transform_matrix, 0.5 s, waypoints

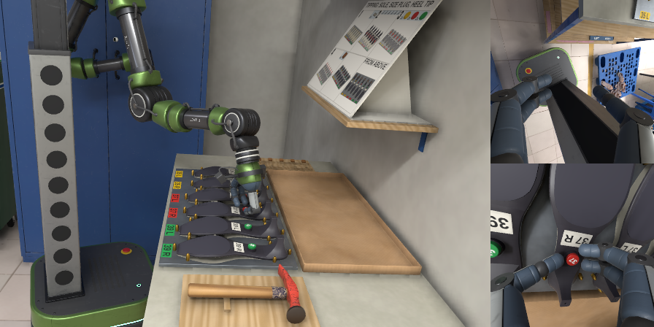R 312 -668 829, 8 22 -97, -2 98 22, 20, tips 0 -19 130, 12 17 131, -12 18 131. L 197 26 932, -3 -42 -91, -43 -81 39, 58, tips 0 39 146, 12 -37 147, -12 -37 147. Base. Camera -158 -1576 1321, 43 84 -33, 90 -42 9
right matrix: -0.996 -0.017 0.082 0.312 0.002 0.976 0.217 -0.668 -0.084 0.217 -0.973 0.829; gripper: 0.020; thumb: 0.000 -0.019 0.130; index: 0.012 0.017 0.131; middle: -0.012 0.018 0.131
left matrix: 0.903 -0.428 -0.028 0.197 -0.399 -0.814 -0.422 0.026 0.158 0.393 -0.906 0.932; gripper: 0.058; thumb: 0.000 0.039 0.146; index: 0.012 -0.037 0.147; middle: -0.012 -0.037 0.147
base: 0.000 0.000 0.000

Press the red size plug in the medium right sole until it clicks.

right matrix: -0.996 -0.017 0.082 0.312 0.002 0.976 0.217 -0.668 -0.084 0.217 -0.973 0.837; index: 0.012 0.018 0.131
left matrix: 0.904 -0.428 -0.028 0.197 -0.399 -0.814 -0.422 0.026 0.157 0.392 -0.906 0.932; index: 0.012 -0.038 0.147
